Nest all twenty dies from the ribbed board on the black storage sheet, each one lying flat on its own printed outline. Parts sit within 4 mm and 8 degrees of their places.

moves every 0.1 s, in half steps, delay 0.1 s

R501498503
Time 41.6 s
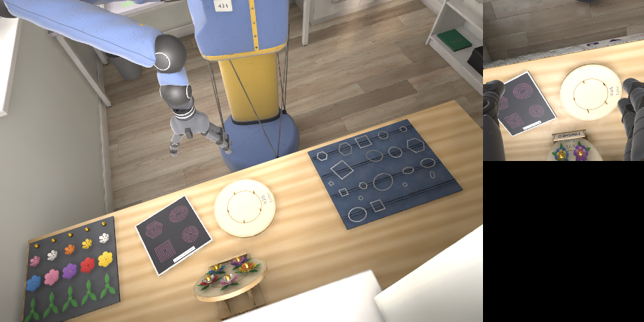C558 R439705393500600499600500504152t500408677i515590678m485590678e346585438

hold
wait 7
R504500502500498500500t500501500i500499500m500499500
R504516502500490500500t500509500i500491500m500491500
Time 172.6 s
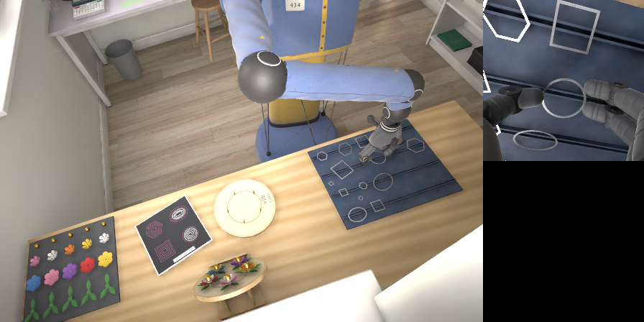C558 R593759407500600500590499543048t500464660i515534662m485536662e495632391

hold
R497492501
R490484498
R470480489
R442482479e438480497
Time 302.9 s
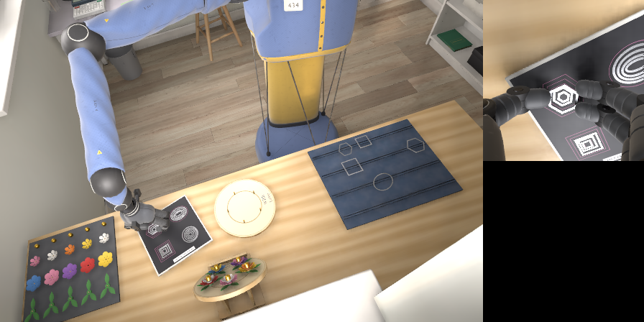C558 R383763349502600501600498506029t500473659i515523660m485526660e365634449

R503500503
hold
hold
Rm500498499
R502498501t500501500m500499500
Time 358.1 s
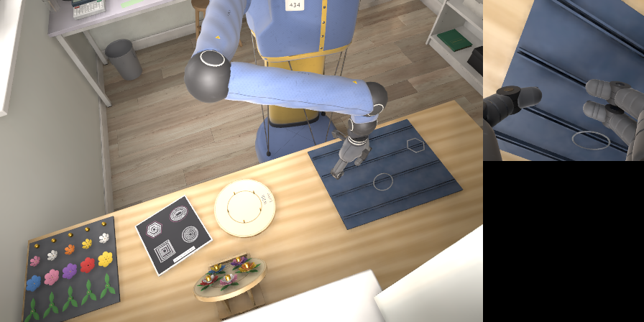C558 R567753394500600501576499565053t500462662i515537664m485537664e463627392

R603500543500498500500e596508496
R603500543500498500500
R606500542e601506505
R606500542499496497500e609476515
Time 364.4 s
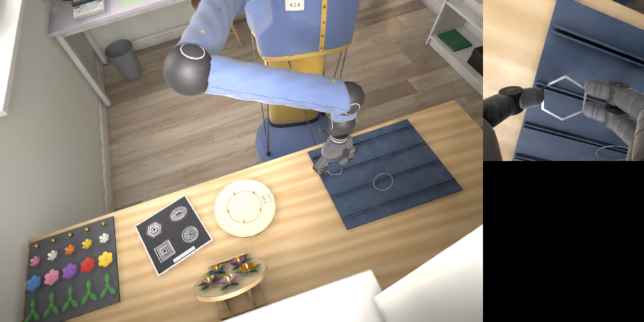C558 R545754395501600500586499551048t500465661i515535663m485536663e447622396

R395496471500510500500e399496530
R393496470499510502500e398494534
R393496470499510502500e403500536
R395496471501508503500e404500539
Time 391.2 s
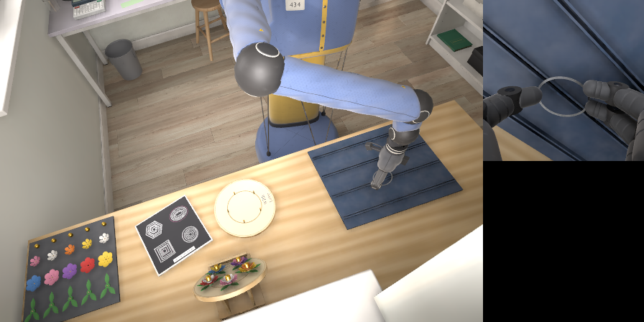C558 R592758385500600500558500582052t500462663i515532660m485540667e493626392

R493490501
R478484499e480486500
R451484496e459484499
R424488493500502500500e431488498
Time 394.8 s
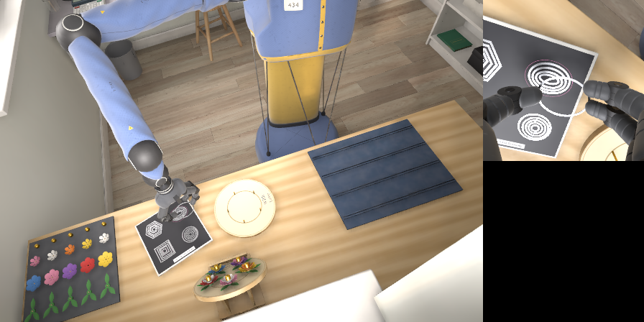C558 R407758363501600500570499572052t500462663i515532660m485540667e362630454

R475518498e497514501
R493518501
R502510501
hold
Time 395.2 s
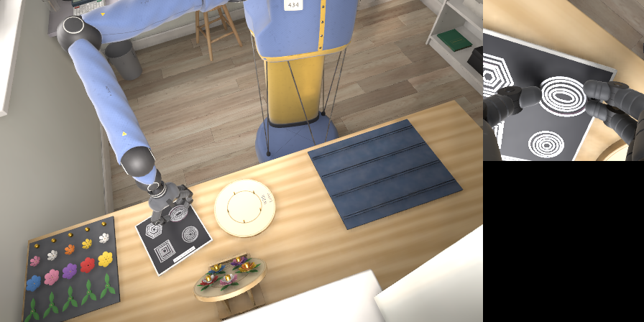C558 R403762363501600500570500572052t500462663i515532660m485540667e362632454

hold
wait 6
Ri500501502
Rt500500502i500504505m500498501
Rt500498504i500507508m500500503
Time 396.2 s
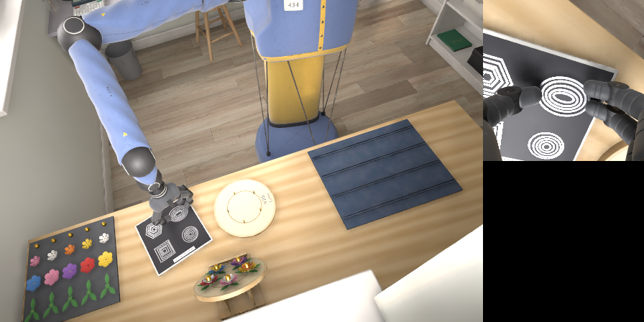C558 R403762363500600500570500572053t500462664i515534662m485540667e362632454

Rt500496505i500507508m500501503
Rm500502503
Rt500496501
hold
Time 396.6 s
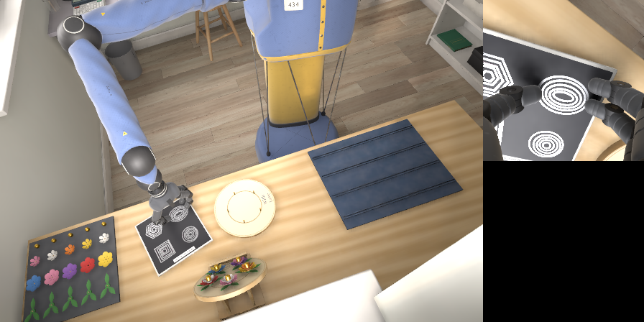C558 R403761363500600500570500572057t500461667i515541670m485540670e362632454

Rt500497499m500502501
hold
R501498503m500502501
Rt500500501m500503501
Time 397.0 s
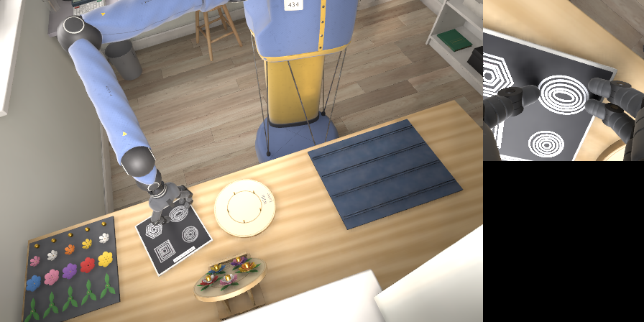C558 R403761363501600500570499572060t500458667i515541670m485541670e362632454

Rt500500502i500501500
R503492503
R503486503499500502500
R502486501m500499500
hold
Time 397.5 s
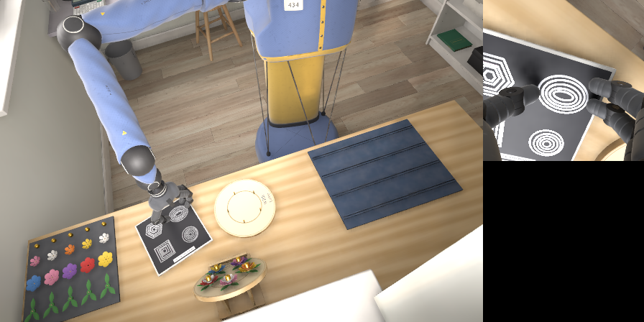C558 R403760363500600500570500572062t500458668i515542670m485543671e362631454

Ri500499500
Rm500499499
R503496503
R503488503t500491508i500506507m500507507
R503476503t500486508i500511507m500515508
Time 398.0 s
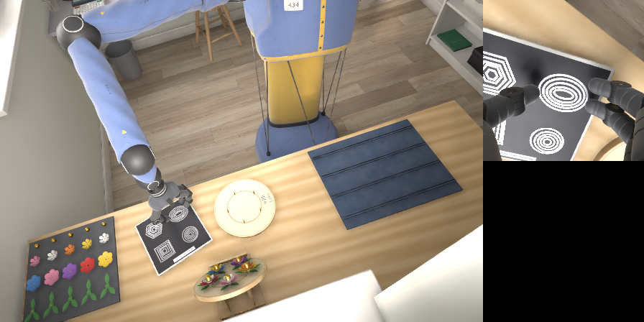C558 R403759363500600500570500572065t500456671i515543672m485543672e362631455

R504458506t500487506i500512506m500512506
R506438511i500508503
R508420521t500498500i500504501e490474522
R510410533m500501500e488472527
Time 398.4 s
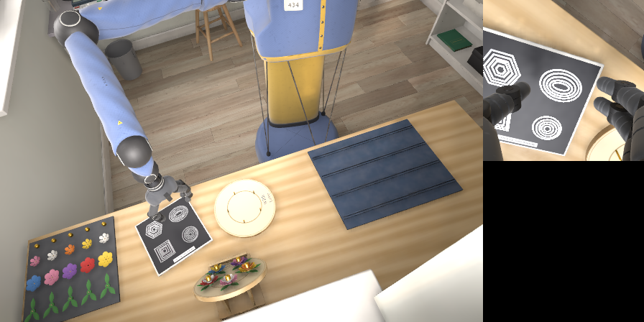C558 R404747365500600499570501572089t500443677i515555678m485555678e359627459

R515410541e483480534
R518416547e481482538
R517432547
R514450537
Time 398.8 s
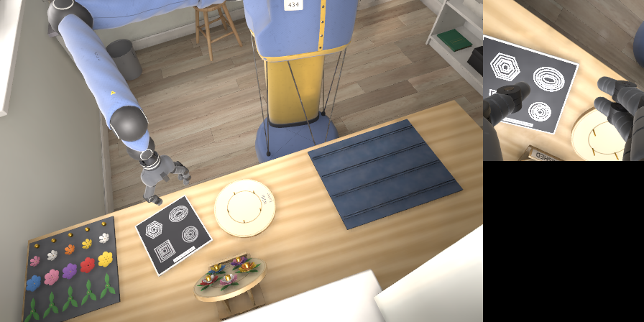C558 R407731374500600499570501572089t500443676i515555678m485555678e355623467

R511470525
R506486511
hold
hold
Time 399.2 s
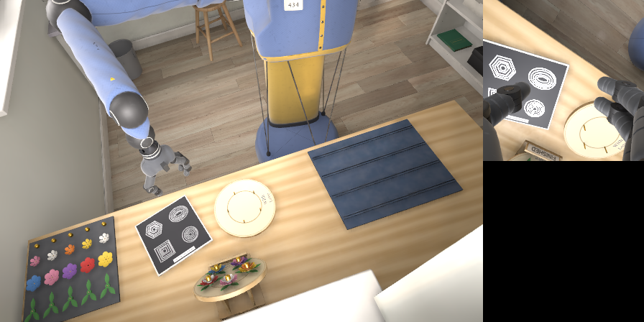C558 R408727377500600499570500572089t500443676i515555678m485555678e355622469

hold
hold
hold
hold
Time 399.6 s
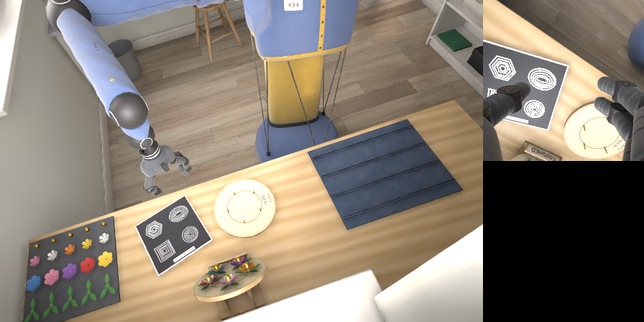C558 R408727377500600500570500572089t500443676i515555678m485555678e355622469

hold
hold
hold
hold
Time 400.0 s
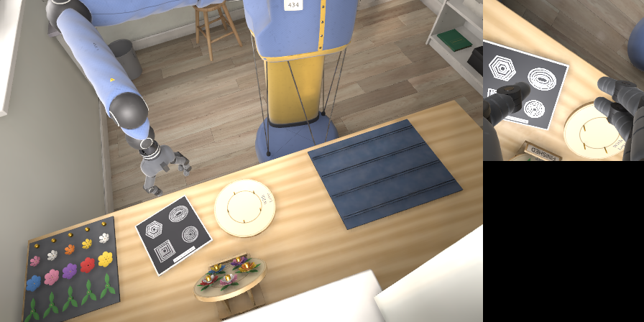C558 R408727377500600500570500572089t500443676i515555678m485555678e355622469

done
